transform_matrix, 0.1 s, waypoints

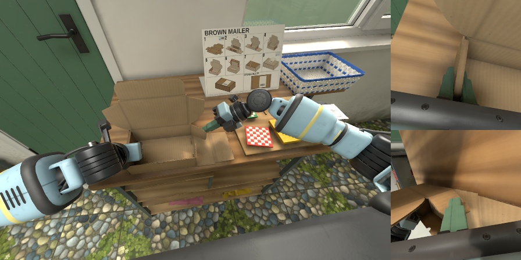R 553 -111 39, 11 77 -63, 3 -64 -77, 0. L 528 150 25, 66 -3 -75, -4 -100 1, 9. Base. Head -10 50. Camera 206 -14 473, 63 -11 -77, -18 -98 0
right matrix: 0.994 0.032 0.106 0.553 -0.061 -0.638 0.768 -0.111 0.093 -0.770 -0.632 0.039; gripper: 0.000
left matrix: 0.753 -0.039 0.657 0.528 -0.024 -0.999 -0.031 0.150 0.657 0.008 -0.753 0.025; gripper: 0.009
base: 0.000 0.000 0.000
head: -0.179 0.881

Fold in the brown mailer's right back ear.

right matrix: 0.988 0.075 0.138 0.541 -0.059 -0.640 0.766 -0.103 0.146 -0.765 -0.628 0.038
left matrix: 0.746 -0.025 0.665 0.528 -0.016 -1.000 -0.020 0.152 0.666 0.004 -0.746 0.022; gripper: 0.007
head: -0.177 0.878
